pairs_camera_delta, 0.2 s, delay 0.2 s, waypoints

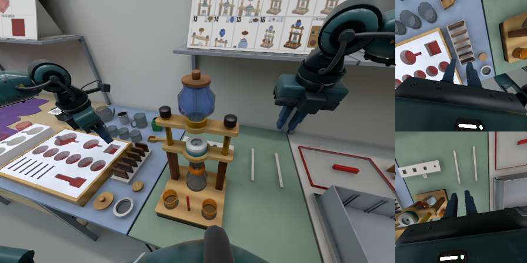R 226 -20 375, 4 63 77, 98 14 -16, 18. L -295 17 478, 15 67 72, 67 47 -58, 25. Base. Head 6 39. Camera 1277, 0 -78 -63

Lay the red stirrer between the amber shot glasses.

R: position x=-4 y=+19 z=+24 rotation rx=+0.5 ry=-1.9 rz=-1.6 | L: position x=+0 y=+0 z=+0 | base forward=+0 left=+0 turn_left=+0.0 | head pan=-0.3 tilt=+0.0
